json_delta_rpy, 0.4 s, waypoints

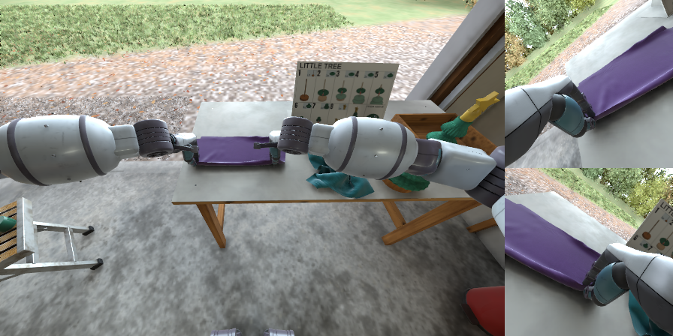R 686 -88 34, 1 2 -100, 100 -1 1, 0, tips 19 47 152, 29 65 154, 6 67 154. L 680 236 30, 1 1 -100, -100 2 -1, 0, tips 22 -47 152, 30 -67 155, 7 -66 153. Base. Head 0 52. Camera 218 0 563, 62 0 -78, 0 -100 0

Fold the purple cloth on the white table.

{"right": {"position": {"x": -6.2, "y": 0.1, "z": -0.2}, "rotation": {"roll": 0.0, "pitch": 0.1, "yaw": 0.0}, "grip": 0.26, "thumb": {"thumb_x": 2.3, "thumb_y": -14.9, "thumb_z": 1.1}, "index": {"index_x": 0.1, "index_y": 18.6, "index_z": -0.3}, "middle": {"middle_x": -0.1, "middle_y": 17.1, "middle_z": 0.8}}, "left": {"position": {"x": -6.0, "y": 0.1, "z": -0.9}, "rotation": {"roll": 0.0, "pitch": 0.1, "yaw": -0.1}, "grip": 0.26, "thumb": {"thumb_x": -1.2, "thumb_y": 14.9, "thumb_z": 0.9}, "index": {"index_x": -0.2, "index_y": -17.2, "index_z": -0.1}, "middle": {"middle_x": -1.1, "middle_y": -18.0, "middle_z": 1.1}}, "base": {"forward": -0.1, "left": 0.0, "turn_left": 0.0}}
